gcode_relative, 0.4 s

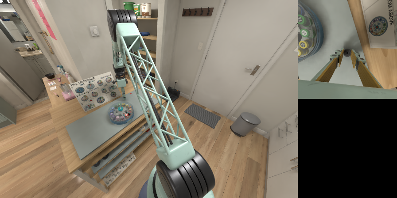R 865 -268 55, 0 0 -100, 89 -45 0, 32. Base. Camera 41 150 746, 55 -54 -64, -70 -71 0

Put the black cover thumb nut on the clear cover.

G91 G1 X-31.6 Y26.1 Z63.8 A-0.1 B0.1 C20.0 S27.5
